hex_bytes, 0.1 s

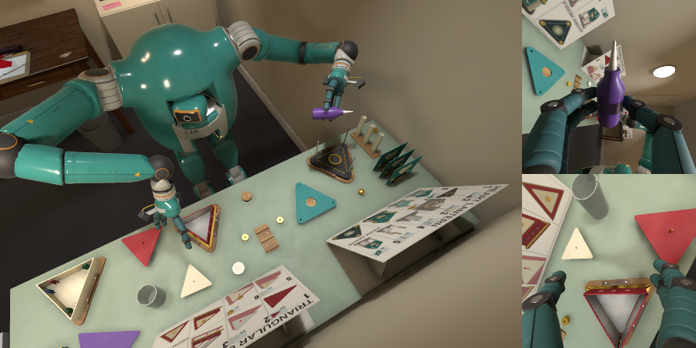R -308 775 276, -5 89 -45, -79 24 56, 124, tips 0 -72 146, 12 70 147, -12 69 147. L 177 585 587, -35 24 -91, -25 -96 -15, 31, tips 0 26 145, 12 -22 147, -12 -23 147. Base. Camera 886, -4 85 53, 100 5 0

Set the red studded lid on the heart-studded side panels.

8EF86D86A7E37AC92B0008007F1800800800800800800800800800800800800800DF9800800800800800800800800800800800800
